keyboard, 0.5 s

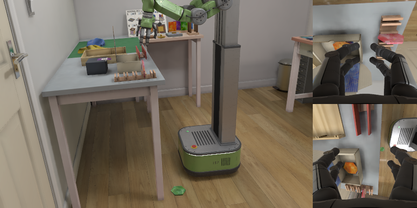R -90 276 2004, -21 98 -2, 97 21 9, 112, tips 18 -64 146, 18 64 147, -18 64 147, -18 -64 147. L -92 278 1689, -20 98 -2, 9 0 -100, 23, tips 18 19 147, 18 -20 147, -18 -19 147, -18 20 147. Base. Camera 1357, -2 38 93, 100 6 0

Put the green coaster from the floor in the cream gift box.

R> a1 f1 w2 L> a1 w2 x1 B -8 7 2.4
